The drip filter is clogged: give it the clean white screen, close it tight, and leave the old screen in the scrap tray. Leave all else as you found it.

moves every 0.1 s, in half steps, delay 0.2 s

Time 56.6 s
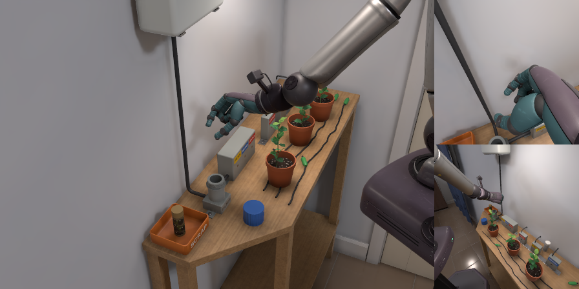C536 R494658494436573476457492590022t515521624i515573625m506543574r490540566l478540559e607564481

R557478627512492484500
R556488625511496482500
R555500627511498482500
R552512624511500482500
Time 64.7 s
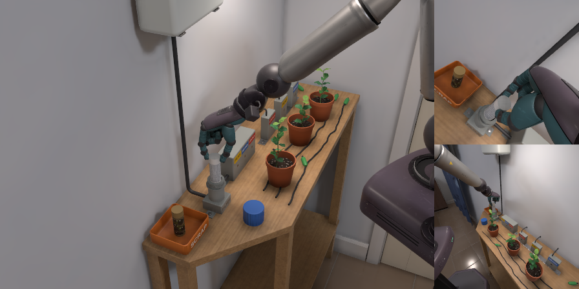C536 R492673476489599490403492522012t516528625i516565626m507545563r490543556l478542551e590566472

R504548499
R504538499
R504528499t501510497i501490497
R502514499t500503499i500497499
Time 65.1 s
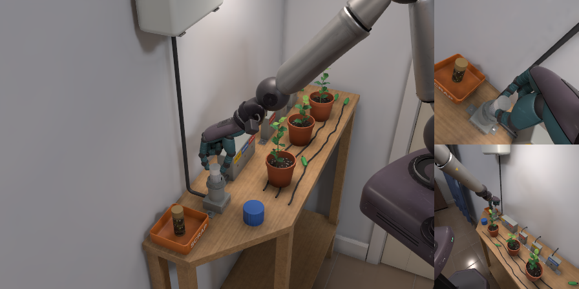C536 R492682476489599490403492522012t516528625i516565626m507545563r490543556l478542551e584569475

R502506499500498500500t500499500i500501500
Rt500497500i500503500
Rt500495500i500505500
Rt499488500i500512500m500499505r500498504l500499502
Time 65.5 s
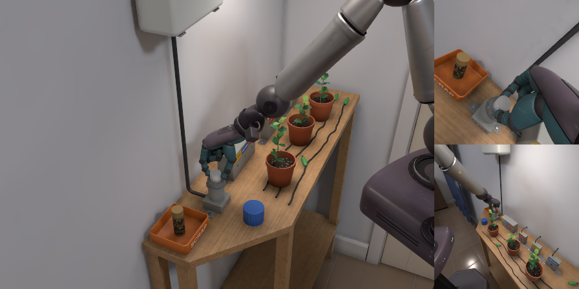C536 R492685476489599490403492522014t516526625i515567626m507545563r490543556l478542551e583570476

Rt499491500i500510500m500498507l500498505
Ri500506500m500499509r500498507l500499504
Rt500499500
R504494501i500499500m499501504r500500504l501499503
